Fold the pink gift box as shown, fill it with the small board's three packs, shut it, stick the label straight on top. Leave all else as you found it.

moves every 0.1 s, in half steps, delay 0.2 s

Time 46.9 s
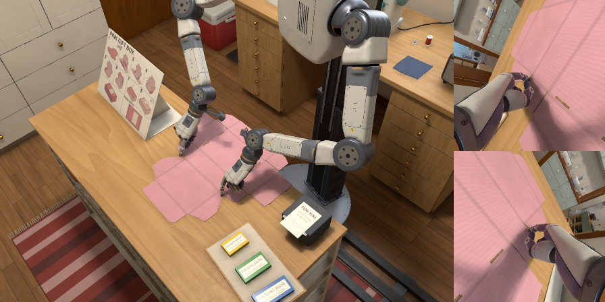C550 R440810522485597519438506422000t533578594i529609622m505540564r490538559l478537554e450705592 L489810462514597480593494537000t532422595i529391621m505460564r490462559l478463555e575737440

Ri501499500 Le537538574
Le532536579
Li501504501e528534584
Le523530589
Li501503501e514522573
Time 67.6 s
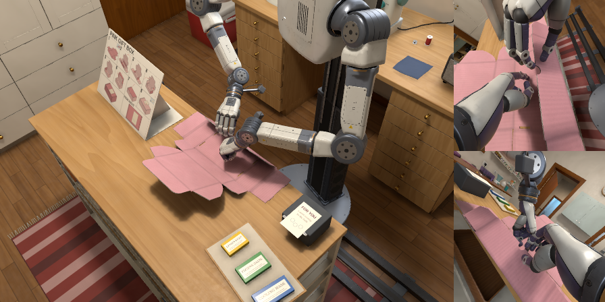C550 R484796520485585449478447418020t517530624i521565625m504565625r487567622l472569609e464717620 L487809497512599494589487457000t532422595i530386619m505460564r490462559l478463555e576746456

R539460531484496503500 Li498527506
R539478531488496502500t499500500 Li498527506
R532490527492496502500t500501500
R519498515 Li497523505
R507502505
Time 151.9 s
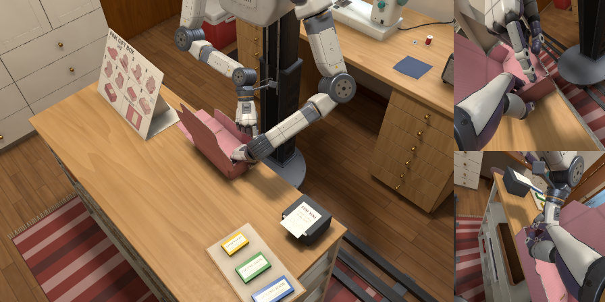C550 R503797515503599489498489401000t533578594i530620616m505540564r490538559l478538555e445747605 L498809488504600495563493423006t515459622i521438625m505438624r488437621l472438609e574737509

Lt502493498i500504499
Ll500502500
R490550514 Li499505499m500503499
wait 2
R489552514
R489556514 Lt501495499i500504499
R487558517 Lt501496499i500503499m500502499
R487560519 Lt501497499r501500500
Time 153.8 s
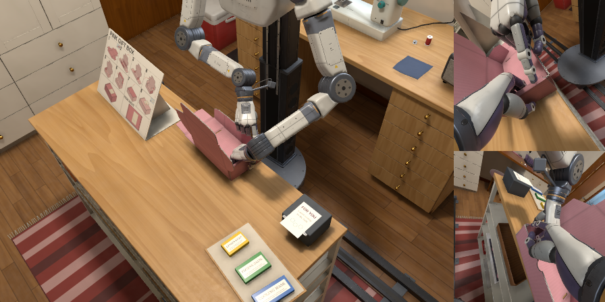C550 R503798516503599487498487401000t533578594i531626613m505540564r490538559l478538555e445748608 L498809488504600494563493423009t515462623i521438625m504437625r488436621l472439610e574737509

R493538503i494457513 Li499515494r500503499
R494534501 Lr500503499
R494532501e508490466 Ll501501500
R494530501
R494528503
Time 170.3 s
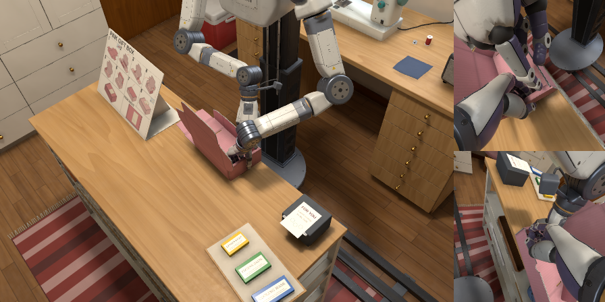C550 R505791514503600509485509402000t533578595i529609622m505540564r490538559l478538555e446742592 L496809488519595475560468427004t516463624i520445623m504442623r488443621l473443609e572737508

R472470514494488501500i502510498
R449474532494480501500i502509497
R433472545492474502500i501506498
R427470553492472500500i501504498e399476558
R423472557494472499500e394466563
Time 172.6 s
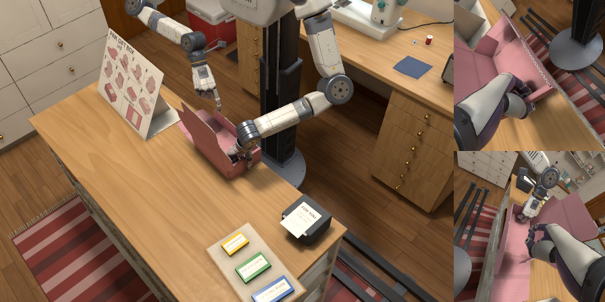C550 R466772542500600500530500405000t533578595i529610621m505540564r490538559l478538555e399720624 L496809488519595475560468427004t516463624i520445623m504442623r488443621l473443609e572737508

hold
Rt499499500
Rt499490511i498500501m500498507r500499502
Rt496465527i496498502m500504531r500496517l501497508
Rt490438530i494496503m499527553r498516551l501500531
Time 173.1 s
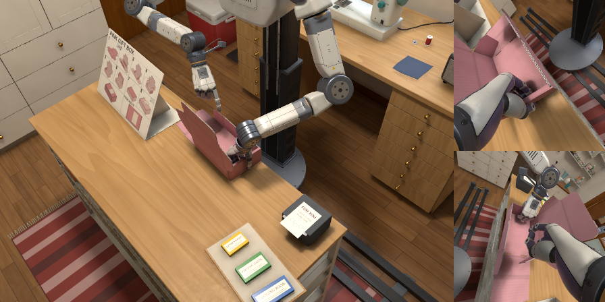C550 R466772542500600500530500405000t533578595i529610621m505540564r490537559l478538555e399719623 L496809488519595475560468427004t516463624i520445623m504442623r488443621l473443609e572737508

Rt487433518i494496502m498559549r497554559l497527551
Rt486445502m499554527r497570539l491564538
Rt491468496m500532506r499552510l493563513
Rm500517500l499534496
Rr500507499l501511496
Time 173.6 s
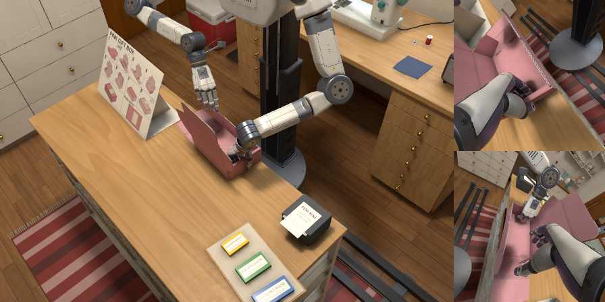C550 R466772542500600500530500405087t518497625i521606624m504594626r487594624l473581610e399719623 L496809488519595475560468427004t516463624i520445623m504442623r488443621l473443609e572737508

Rl501504498
Rl500504498
hold
hold
R497514493496492513500t500503501i500496501m500497500r500497500l500498501
R494526489492486524500t500511501i500484501m500488500r500488500l500491504
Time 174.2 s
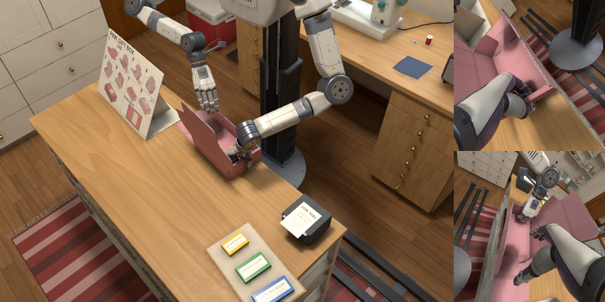C550 R466772542500600500530500405096t515488623i521605624m504606626r487607622l472604602e399719623 L496809488519595475560468427004t516463624i520445623m504442623r488443621l473443609e572737508

R495536485490482531500t500511501l500492504
R493538485490482532500t500512500i500489500m500489500r500489500
R493538485490482534500t500511500i500489500m500489500r500489500l500490503
R491538485490482534500t500512500i500495500m500488500r500489500l500488503
R493540485490482534500t500505500i500496500m500494500r500491500l500490502
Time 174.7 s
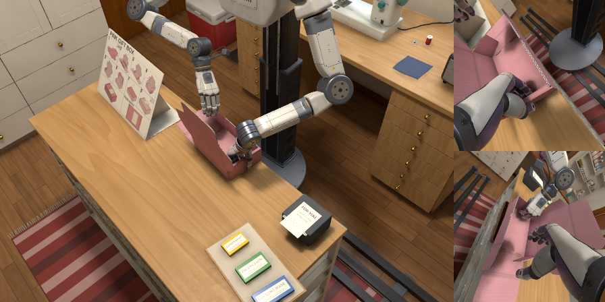C550 R464779540479597492542501409073t515503624i521588625m504592626r487592622l472595607e401722620 L496809488519595475560468427004t516463624i520445623m504442623r488443621l473443609e572737508

R491540485490482532500t500504500i500496500m500495500l500494500
R491542485490482531500t500503500m500496500r500497500
R486548482491484528500t500503500e512510488
R477558476494490520500t500503500i500498500
R468566470t500511499i500493499m500496499r500493500l500494500
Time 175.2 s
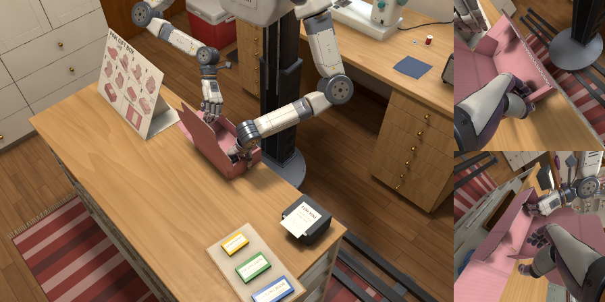C550 R461788536455587478554507416053t515512625i521579625m504580626r487581622l472581609e405726617 L496809488519595474560468427004t516463624i520445623m504442623r488443621l473443609e572737508

R471562467t500504500i500495500m500494500r500495500
R481550467t500508500i500495500m500490500r500494500l500494500
R495530473t500503500i500496500m500495500r500494500l500494500
R502512481t500504500i500495500m500495500r500494500
R504502489t500501500i500499500m500499500
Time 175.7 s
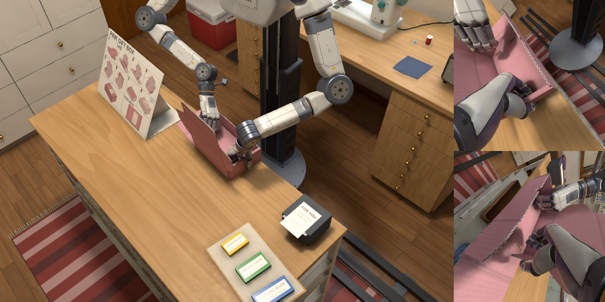C550 R456802530450583475556509418036t515521624i521573625m504571626r487574622l472574609e409729614 L496809488519595475560468427004t516463624i520445623m504442623r488443621l473443609e572737508

Rt500510498i500496499m500496499
Rt502522494i500490497m500493498
Rt502523493i500488497m500493498r500495500l501495500
Rt502523491i500488497m500493498r500494500l501494500
Rt501515493i500491497m500495498
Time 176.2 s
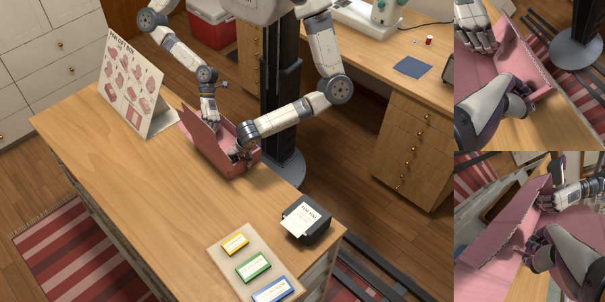C550 R456802528450583475556509418012t516537621i521563623m504564624r487569622l472571609e410729612 L496809488519595475560468427004t516463624i520445623m504442623r488443621l473443609e572737508

Rt501514494i499489497m500493499r500495500l500495500
Ri499487496r500495500l500496500
R499506496498500502500t502515494i499486496m500493499l500496500
R501512496497500505500t502517492i500485495m501493498r500496499l500496500
R501516496497500507500t502518491m501492497r500496499l500496500
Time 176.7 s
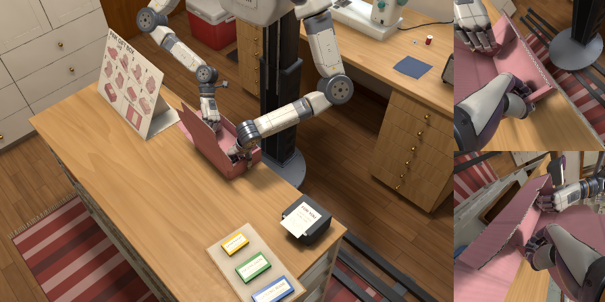C550 R457802528451583475556508418000t517545619i520558623m504559624r487560622l473562609e410729613 L496809488519595475560468427004t516463624i520445623m504442623r488443621l473443609e572737508

R500518498497500507500t502519490i500484494r500496500l500497500
R500518498497500507500t502520490r501496499l500498500
R498520498497500507500r501496498
hold
R493514497500502502500
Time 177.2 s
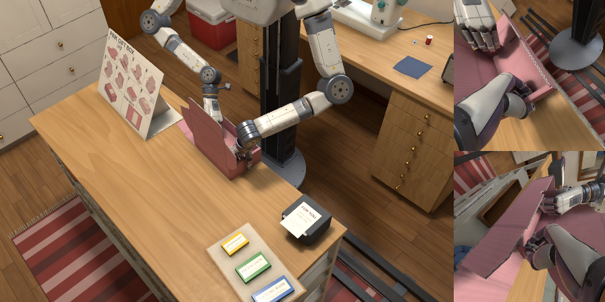C550 R458804528447579471556508418000t517545620i521558624m505557624r488556622l472557609e412732613 L496809488519595474560468427004t516463624i520445623m504442623r488443621l473443609e572737508

Rt502521490i499483493m500493498r500499500l500499500
hold
hold
hold
R489508498
R487502496t502516492i501486494m500494497
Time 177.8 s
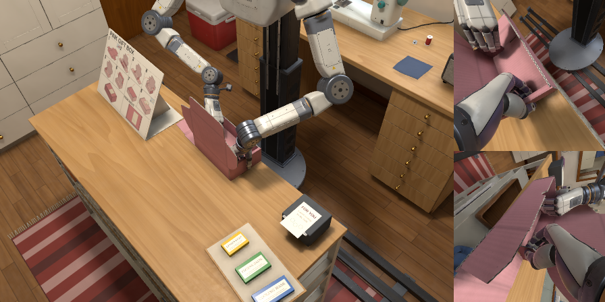C550 R459804528446578470556507418000t516546620i519558624m504557624r488556622l472556609e414733613 L496809488519595474560468427004t516463624i520445623m504442623r488443621l473443609e572737508

Rt501505498i501495499m500498499r500499500e493492493
R491498496t500499500i500501500m500501500r500501500l500501500
R505482503t499497500i499503500m500503500r500503500l500504500
R523460512t499500500i499500500m500500499r500501500l500501500
R538444517500502498500t500499500i499502500m500501500r500502500l500502500
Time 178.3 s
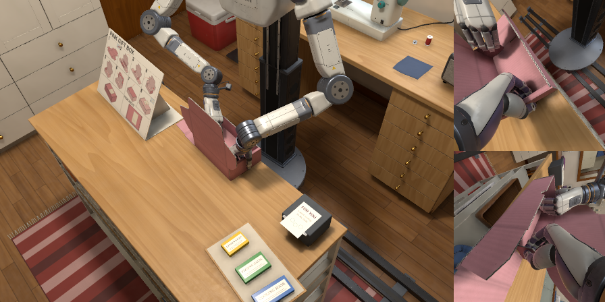C550 R458803528446579471556508418001t517544621i520559625m504559625r487558622l472556609e413732613 L496809488519595475560468427004t516463624i520445623m504442623r488443621l473443609e572737508

R541440521501506494500t500488501i500509500m500509500r500512500l499511500
R530450521503512485500t499473503i501521501m500517501r500519500l500524500
R518466517503518475500t499462503i501532501m500529501r500532499l499529500
R509476513503522471500t499462502i501532500m500534501r500531501l500531494e494500520
R505480513503522471500t500474500i501521499r500523500l501518494
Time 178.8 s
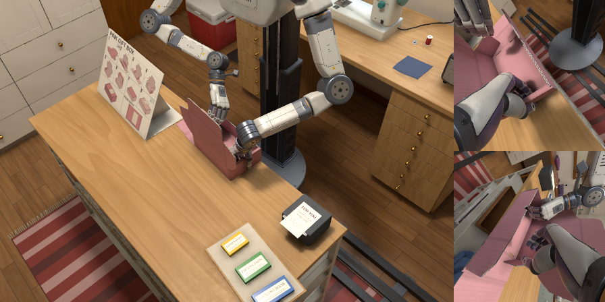C550 R466790534450582474552505415035t516524623i519576626m504572625r487574622l471576610e412732615 L496809488519595475560468427004t516463624i520445623m504442623r488443621l473443609e572737508

R505478513505524471500t500484498m500516499r500512499l501512494
R505480513504524469500i501504499r500507499l500506497
R505480513502522469500i501503499l499506497
R505480513502522469500
R503480514503522471500
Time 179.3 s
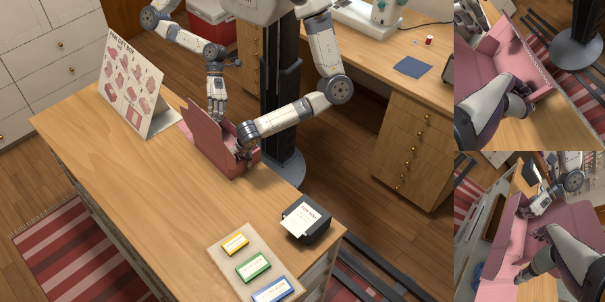C550 R469785539469594484534495406096t515489623i521604625m504606625r487606622l472602604e411733621 L496809488519595475560468427004t516463624i520445623m504442623r488443621l473443609e572737508

R503480514503522471500
R505482513503522471500
R504484511503520473500
R502488510504516477500
R501490506503512483500
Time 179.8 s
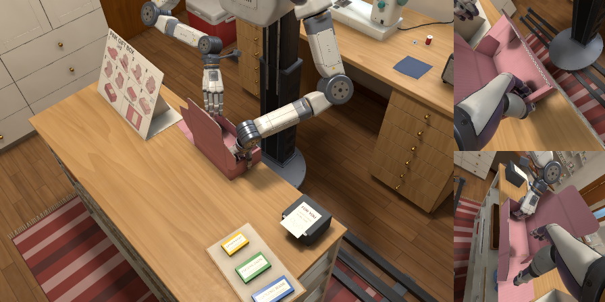C550 R471779543491599489513491401096t515488623i521606624m504606625r487607622l471604602e411733629 L496809488519595475560468427004t516463624i520445623m504442623r488443621l473443609e572737508

R500496500502508491500
hold
hold
hold
R497500496t505503501i500503499m500501500
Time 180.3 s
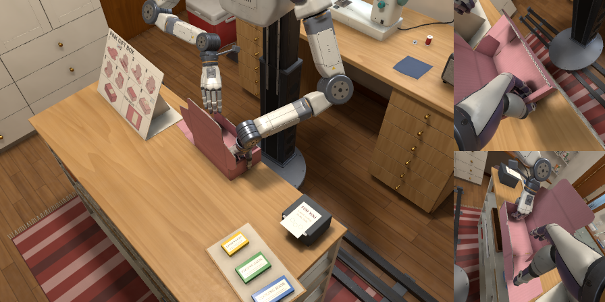C550 R472778545500600491505491400096t515488623i521606624m504606625r487607622l471604602e412733633 L496809488519595475560468427004t516463624i520445623m504442623r488443621l473443609e572737508

Rt531521502i501512494m500509499r500503499l500501500
Rt555552490i504527484m500522494r499512496l498504497
Rt552578470i505532477m501535485r497527486l495507495
Rt516586454m501530484r496530480l491514488
Rt484566462i502510490m500520487r497519486l490519482
Ri501504496m500511490r498510491l493513487
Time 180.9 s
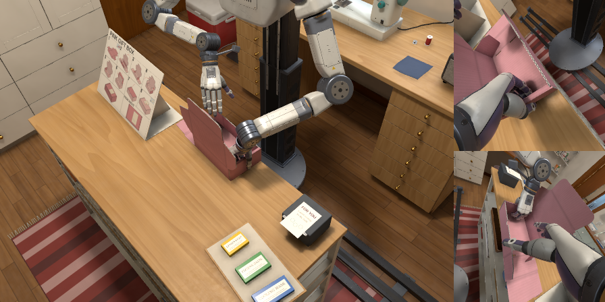C550 R472777545500600491505491400068t579553605i525635606m504637615r485628613l469607601e412733633 L496809488519595475560468427004t516463624i520445623m504442623r488443621l473443609e572737508

Rt487511494m500504496l497505494
Rt495497506i501495505m500476516r500492507
Rt493489513i502482514m500420518r503445521l503476515
Rt486483516i503480515m501395477r506404496l511434512
Rt478482512i502479512m501424441r506413453l517420477
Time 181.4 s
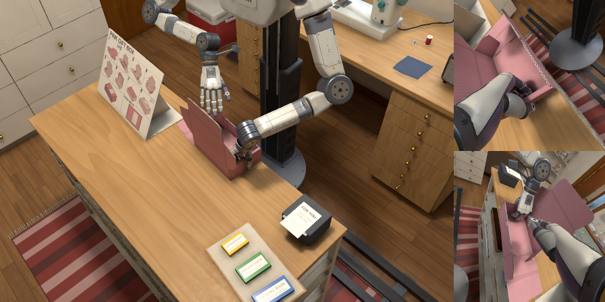C550 R472777545500600491505491400021t557599580i527637605m504634617r483635607l461620588e412733633 L496809488519595475560468427004t516463624i520445623m504442623r488443621l473443609e572737508

Rt482490505i500486507r499456442l512447454
Rt491494501r501492463l508485460
Rt498497501m500500494l503500486
Rt500497502i500499501r501501496l501500497
R509504484502502500500t500498501l500500498
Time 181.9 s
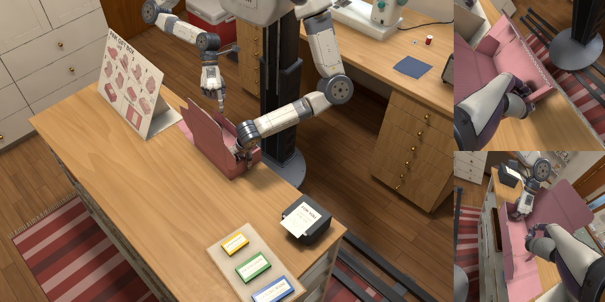C550 R472777545500600491505491400000t533581593i529611621m505540566r489537561l478537558e412733633 L496809488519595475560468427004t516463624i520445623m504442623r488443621l473443609e572737508

R530504464506506499500r500500499l500501498e525520448
R552504441512508498500m500501499r500500499l500500498
R567506424516512499500
R576506418518514499500l500500499
R579506415516514501500e590524387
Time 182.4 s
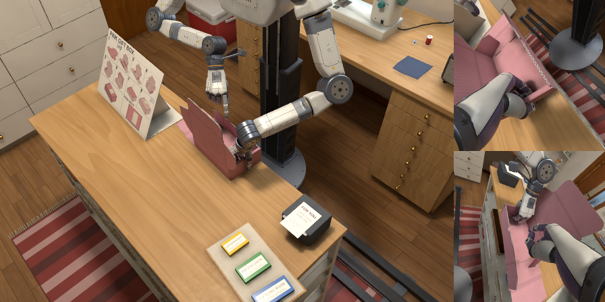C550 R479778538501600496501496400000t533578595i529610622m505540564r490538559l478537555e416737624 L496809488519595475560468427004t516463624i520445623m504442623r488443621l473443609e572737508

R576508418516512501500e589512393
R574514417516512501500e591504401
R563526427512510500500e574494419
R548542440506506499500e543484437
R529548458e523486461
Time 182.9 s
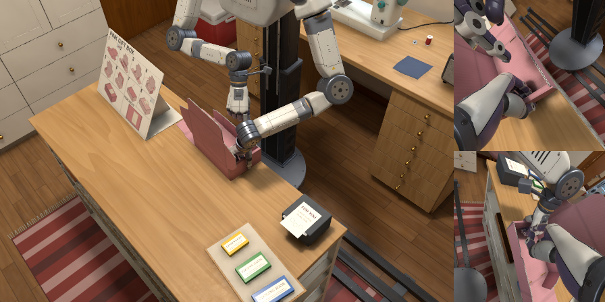C550 R496780521501600510490510401000t533578595i529610622m505541564r490538559l478537555e438742597 L496809488519595474560468427004t516463624i520445623m504442623r488443621l473443609e572737508

R515542473
R507530482
R502522491
R499518496
R496518501502500500500
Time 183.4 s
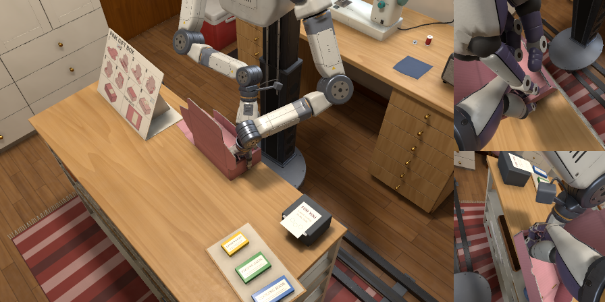C550 R504790511501599512488513402000t533578595i529610622m505541564r490538559l478537555e446740588 L496809488519595474560468427004t516463624i520445623m504442623r488443621l473443609e572737508

R494518503504500499500i500501499
R493522505506500499500
R493526505508500500500i500498500
R491530506510500500500i499496502
R489534508515502501500i499496502
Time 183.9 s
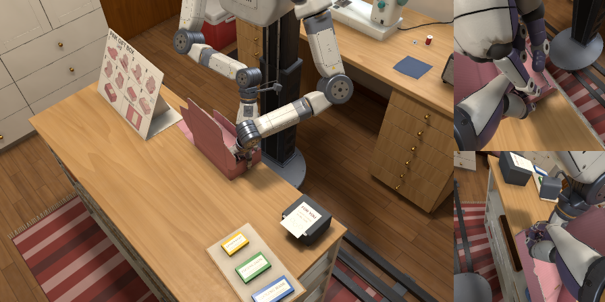C550 R504792512502599512488512401000t533578595i530615619m505541564r490538559l478537555e446740589 L496809488519595474560468427004t516463624i520445623m504442623r488443621l473443609e572737508

R488538510516502501500
R488540510516502501500i496491504
R486542511516502501500i494487506
R486534511517502503500i493482509
Ri492479511
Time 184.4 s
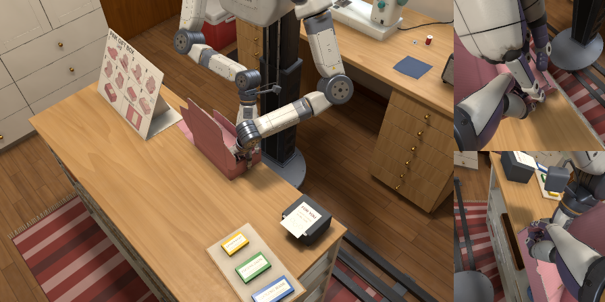C550 R504795513504599514489515402000t533578595i536626612m505541564r490538559l478537555e446741590 L496809488519595475561468427004t516463624i520445623m504442623r488443621l473443609e572737508

Ri490477512
R486522513511504502500i489475512
Ri489473513
R486520511i489473511
Ri489473510
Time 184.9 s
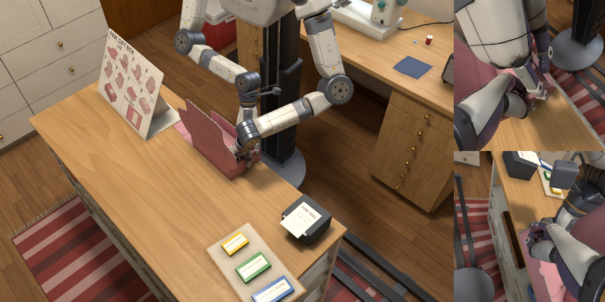C550 R504796513503599517490517402000t533578595i535622615m505541564r490538559l478537555e447741589 L496809489519595475561468427004t516462624i520444623m504443623r488444621l473443609e572737508

R487518509509504502500i489472510
R492514502505504503500i488471510
R499508494498504502500i488471509
R504504487496504503500i489472508
R505498485494504503500i491472507e508496490
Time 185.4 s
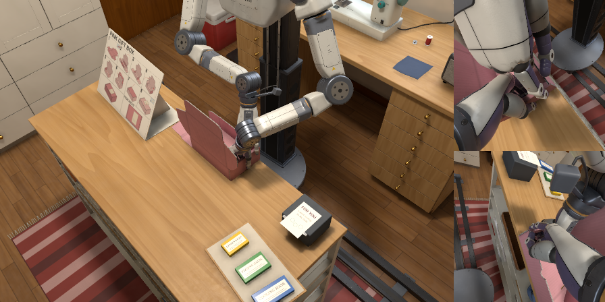C550 R505796512503599516490516402000t533578595i530614619m505541564r490538559l478537555e447741589 L496809489519595475561468427004t517462624i520444623m504443623r488444621l473443609e572738508

R502486489i493475505
R497476496i495478504
R493468503i496480503
R489470506i496483502
R486476513i497490501
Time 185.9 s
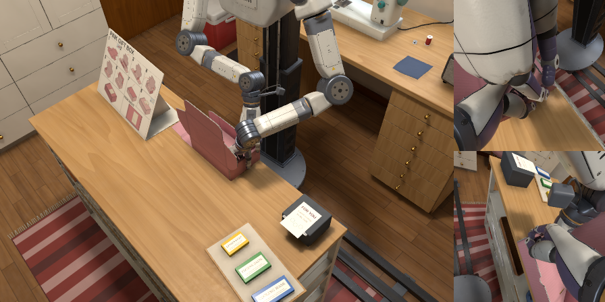C550 R507793509502599512489512401000t533578595i525599625m505541564r490538559l478537555e449740586 L496809489519595475561468427004t517462624i520443623m504442623r488444621l473443609e572738508

R484488513i500498500
R489494508500502500500i503513498
Ri503521495
Ri506519495
Ri505512496
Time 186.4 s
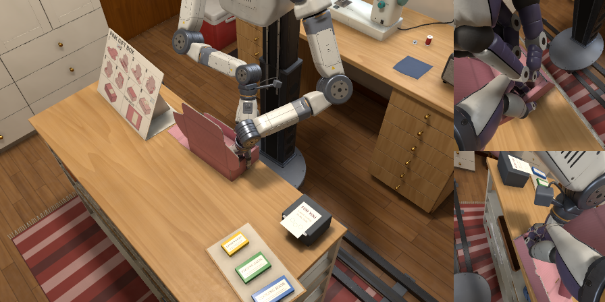C550 R504788512502599512487512401000t533578595i523593626m505541564r490538559l478537555e446740588 L496809489519595474561468427004t517462624i520443623m504443623r488445621l473443609e572737508

hold
hold
R501502494
hold
R501502494
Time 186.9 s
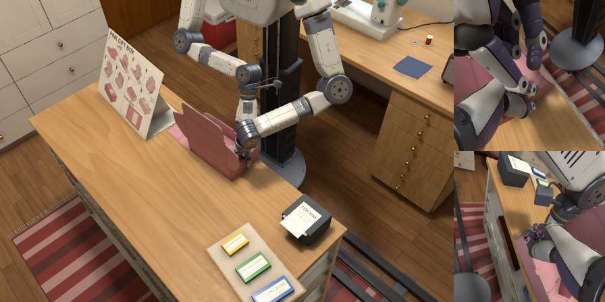C550 R504788512502599512487512401000t533578595i528609621m505541564r490538559l478537555e446740588 L496809489519595474561468427004t517462624i520443623m504443623r488445621l473443609e572737508

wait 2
R495504495500494500500 L509524496
R489506498500490500500 L508524498
R484508499502488500500
R484508499502488500500
R489512498
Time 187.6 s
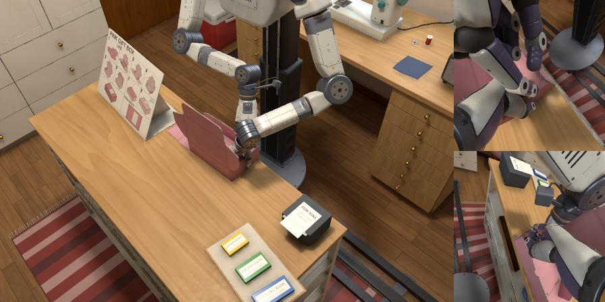C550 R503788512501599511491511401000t533578595i528609621m505541564r490538559l478537555e445740589 L496809489519595474561468427004t517462624i520443623m504443623r488445621l473443609e572738508

R497518496
R500518498
R498514498
R496514499502500500500
R496516499
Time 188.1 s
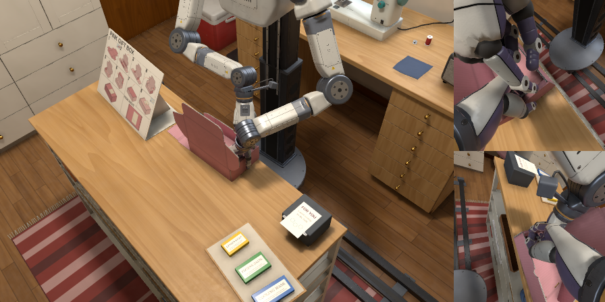C550 R501791512501599512496512401000t533578595i528609621m505541564r490538559l478537555e443740590 L496809489519595474561468427004t517462624i520443623m504443623r488445621l473443609e572738508

R496518499504500501500i500500501
R496520501e497498496
R496518499506500501500
R494516499i499495502
hold
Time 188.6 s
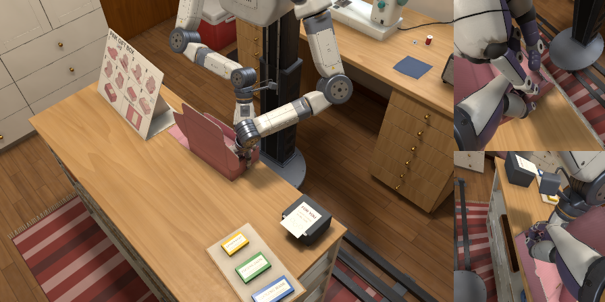C550 R502792513501599511497511401000t533578595i530613620m505541564r490538559l478537555e442740590 L496809489519595474561468427004t517462624i520443623m504443623r488445621l473443609e572738508

hold
Ri498494503
Ri498493503
hold
R496510499
R500496498505502503500i498493503
R498490498i498493503
R496490501
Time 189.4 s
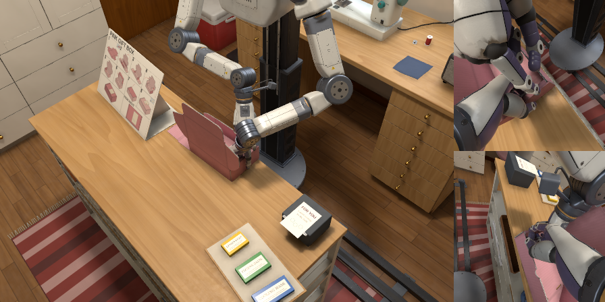C550 R501792512501599510497511401000t533578595i530612621m505541564r490538559l478537555e442740590 L496809489519595474561468427004t517462624i520443623m504443623r488445621l473443609e572738508

R492498502i499496501
R496504501i500501499
R498510498i501504498
R498512498502500500500i501505498
R496514499
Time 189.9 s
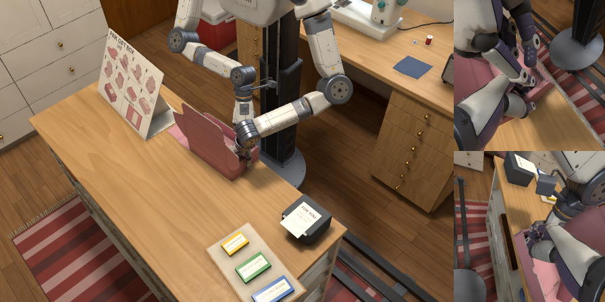C550 R501790514500599512496512401000t533578595i528605623m505541564r490538559l478537555e441740590 L496809489519595474561468427004t517462624i520443623m504443623r488445621l473443609e572738508

R496518501504500499500i501504499
R496522501506500499500i501504499
R494526501508500500500i501504499
R494530501511500502500i501504498
R494536501513500502500
